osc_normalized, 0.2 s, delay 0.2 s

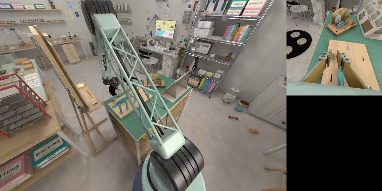R 766 -362 84, 0 -71 -70, -100 1 0, 24. Camera 40 152 770, 53 -52 -67, -70 -72 0

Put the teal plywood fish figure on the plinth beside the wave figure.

[-0.008, -0.062, -0.094, 0.000, 0.000, 0.000, 0.84]
